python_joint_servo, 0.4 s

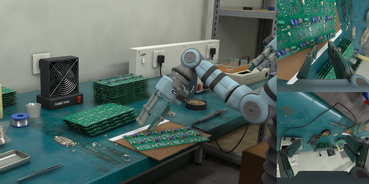R joints 23 42 115 73 -90 0, 437 -234 153, 43 54 -73, -55 79 26, 120. L joints 31 -7 86 -36 -96 -40, 511 284 35, 31 49 -82, 43 70 58, 30. Torso joints 253. Camera -162 1078 401, 65 -72 -25, -74 -68 4
right.servo_j([0.393, 0.735, 2.011, 1.279, -1.575, 0.002])
right.gripper.move(0.120)
left.servo_j([0.549, -0.120, 1.504, -0.630, -1.682, -0.703])
left.gripper.move(0.030)
torso.move(0.253)

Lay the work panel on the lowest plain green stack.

right.servo_j([0.394, 0.734, 2.012, 1.278, -1.576, 0.002])
left.servo_j([0.468, -0.108, 1.643, -0.612, -1.714, -0.769])
left.gripper.move(0.031)
